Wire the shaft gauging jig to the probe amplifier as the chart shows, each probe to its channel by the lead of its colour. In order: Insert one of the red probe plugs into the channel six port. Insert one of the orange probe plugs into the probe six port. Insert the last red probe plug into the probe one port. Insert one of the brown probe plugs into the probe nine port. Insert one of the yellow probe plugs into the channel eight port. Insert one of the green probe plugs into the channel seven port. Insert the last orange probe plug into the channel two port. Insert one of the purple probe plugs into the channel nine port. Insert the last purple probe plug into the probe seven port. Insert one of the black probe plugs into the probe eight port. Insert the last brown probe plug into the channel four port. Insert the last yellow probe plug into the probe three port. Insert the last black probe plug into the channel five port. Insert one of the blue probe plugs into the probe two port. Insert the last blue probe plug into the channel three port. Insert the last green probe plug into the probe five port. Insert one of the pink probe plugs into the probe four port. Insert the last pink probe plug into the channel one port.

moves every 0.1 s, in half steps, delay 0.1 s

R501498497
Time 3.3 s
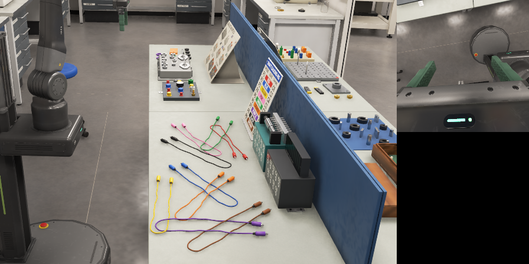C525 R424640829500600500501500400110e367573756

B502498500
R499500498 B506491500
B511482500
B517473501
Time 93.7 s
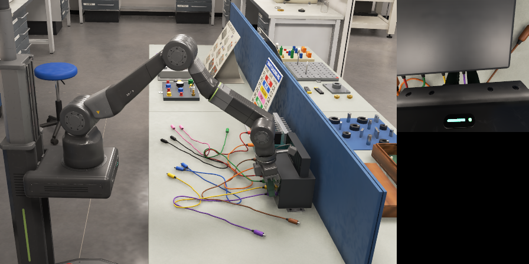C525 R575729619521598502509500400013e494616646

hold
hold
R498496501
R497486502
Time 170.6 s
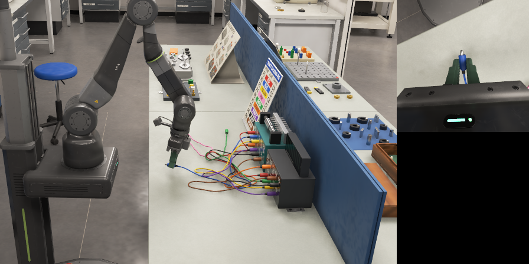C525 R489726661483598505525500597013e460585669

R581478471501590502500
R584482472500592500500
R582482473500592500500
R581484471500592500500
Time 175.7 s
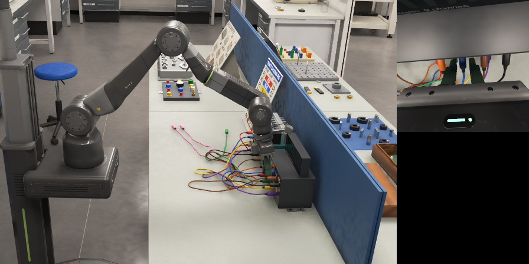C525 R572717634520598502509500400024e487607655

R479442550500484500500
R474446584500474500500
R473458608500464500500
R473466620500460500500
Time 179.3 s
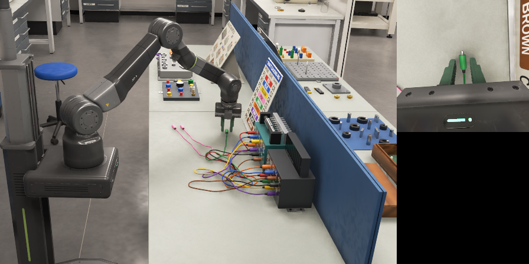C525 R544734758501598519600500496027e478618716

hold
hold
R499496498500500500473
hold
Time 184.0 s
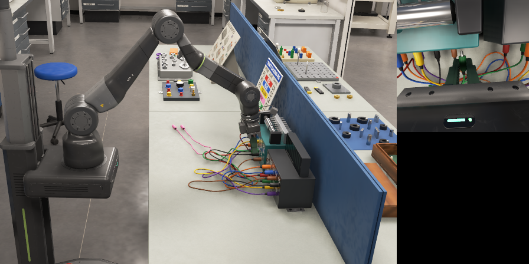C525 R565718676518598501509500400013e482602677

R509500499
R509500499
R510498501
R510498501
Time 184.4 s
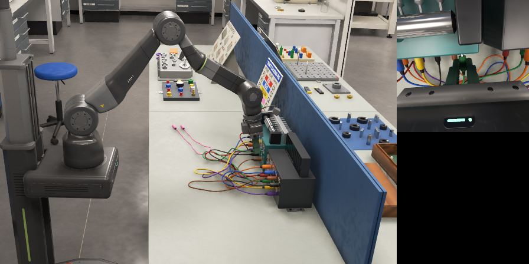C525 R567718676518598501509500400013e483604677

R513498502
R514498501
R517498501
hold
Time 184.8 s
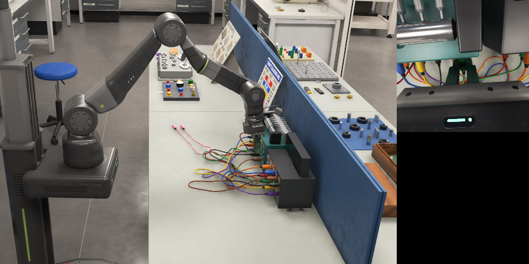C525 R569718676516599501509500400013e484605677

hold
R504498500
R500498500
R497498499
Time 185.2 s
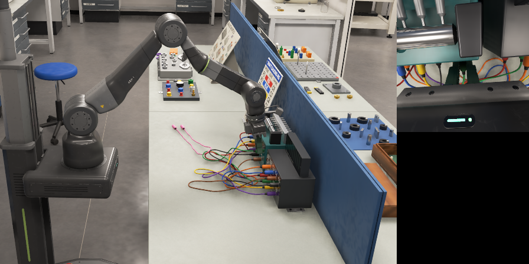C525 R570718676517599501509500400013e485606677

R494498499
hold
hold
R494498499500500500512
hold
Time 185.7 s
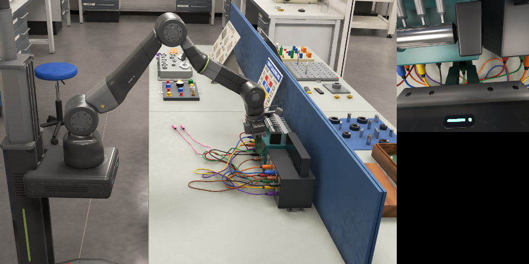C525 R570718676518598501509500400013e484605677

hold
hold
R497494499
R496484500
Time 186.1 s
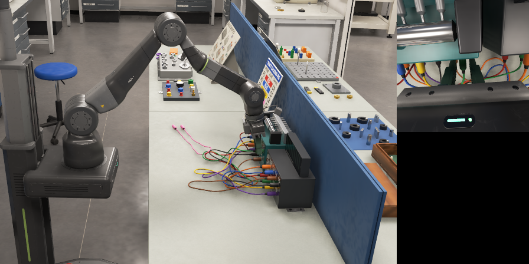C525 R569718676518598501509500400025e484605677

R485470509500496500500
R464458529500482500500
R442458555500466500500
R425476577500454500500
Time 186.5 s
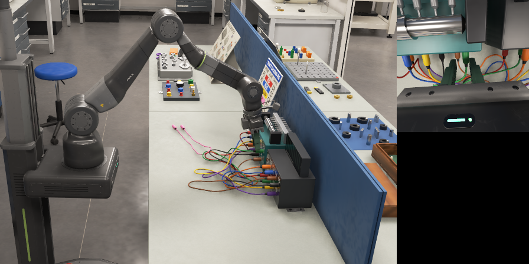C525 R566713679518598502514500401025e480601677

R416494592500446500500
R412500597500442500500
R412500597500442500500
R413502596501442502500
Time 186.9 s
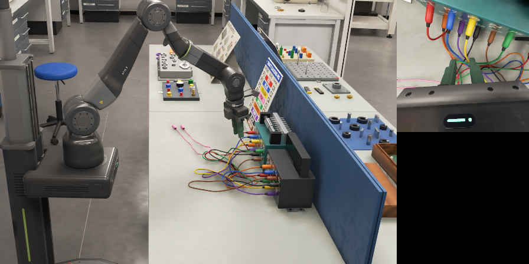C525 R549710697516598508550499413025e468593683

R413504596501442502500
R413506596501442502500
R412510594501442502500
R411518592501444502500
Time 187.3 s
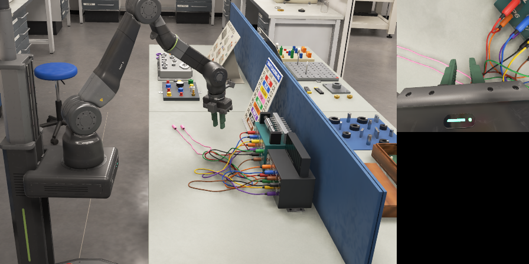C525 R533711715512598514578499438025e459589691

R411522592502444499500
R413526591502444499500
R415526590501444502500
R415528590501444502500
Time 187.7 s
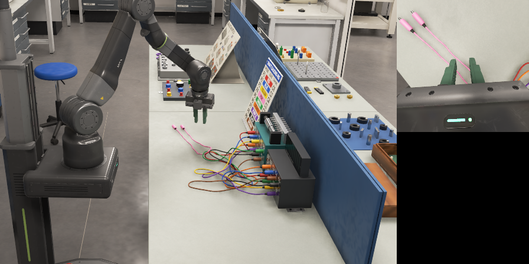C525 R512716737504598518598499480025e453589700

R415528590501444502500
R418526584501446502500
R428522573503454501500
R445516555503466501500
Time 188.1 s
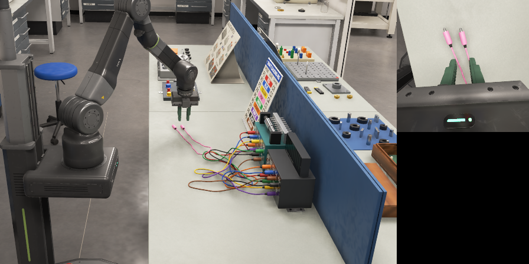C525 R494722757496598518598500521025e448593711

R465508535500478500500
R483504515500490500500
hold
hold
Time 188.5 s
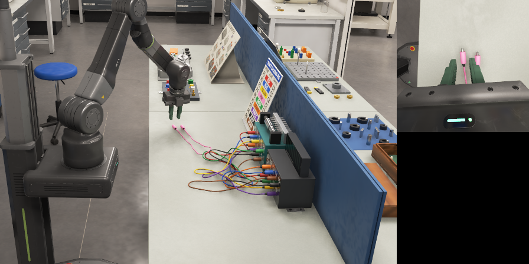C525 R486724765493598517592500538025e445595717

hold
hold
hold
R502498496
hold
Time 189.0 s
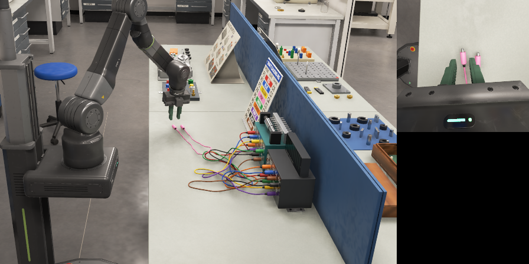C525 R486724765493598517592500538025e445595717

hold
R499498498
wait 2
R499504498
R499510498500498500500
R499520498
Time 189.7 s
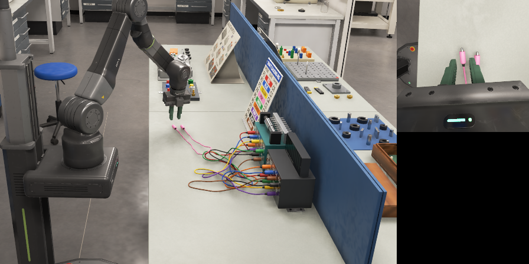C525 R486725765493598517592500538025e445595717

R499530498
R498536497
R499536498
R499528498
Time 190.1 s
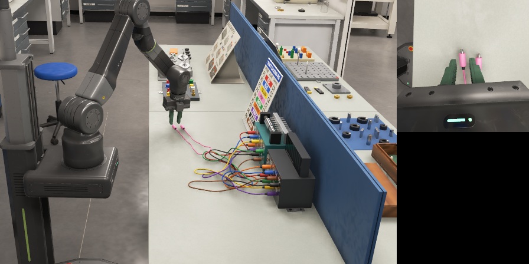C525 R486731765493598517592500539025e448598720

R499518498
R498508497
hold
hold
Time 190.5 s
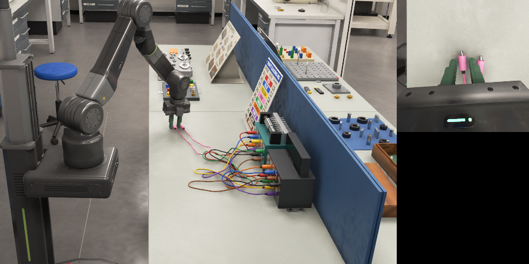C525 R486735765493598517592500539025e449601722

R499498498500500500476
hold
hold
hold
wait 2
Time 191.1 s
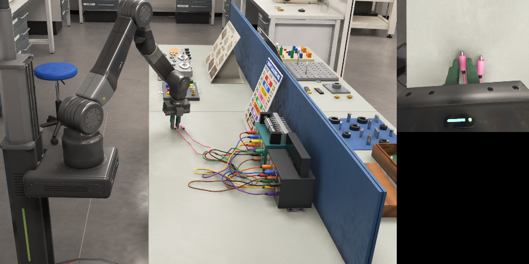C525 R486735765493598517592500539013e449601722

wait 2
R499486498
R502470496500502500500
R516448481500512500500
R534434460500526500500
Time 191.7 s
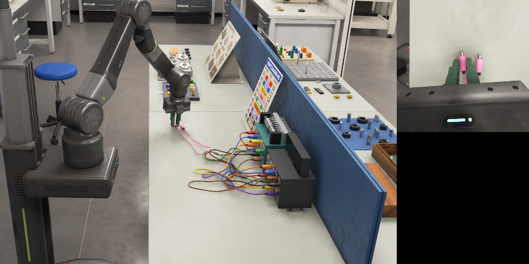C525 R487732764493598517593500538013e449599721

R560442433500544500500
R577462412500560500500
R588478403500566500500
R590480402499566498500
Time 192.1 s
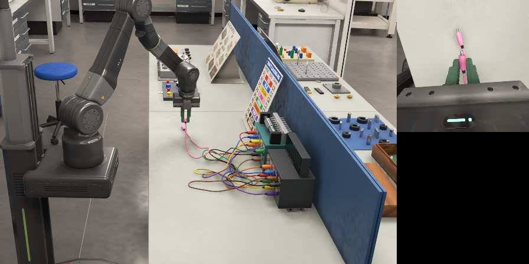C525 R501721749499598519600501503013e450592709

R589480400499566498500
R586480400499568498500
R589480400499568498500
R589480400499568498500
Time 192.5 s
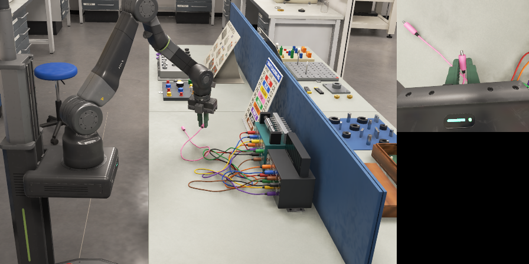C525 R520717729508598517589500455013e456590698

R588480399500566500500
R588480399500566500500
R588478399499568498500
R586480400497568499500
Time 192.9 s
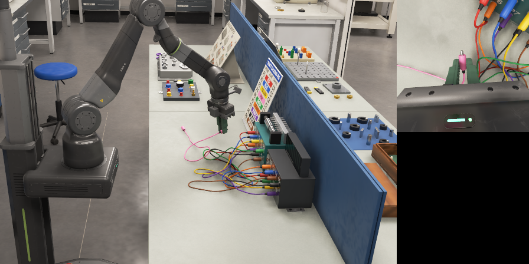C525 R539713708515598511557501418013e463591689

R587486401497566499500
R587494409499560498500
R572516437499542498500
R553534467500522500500
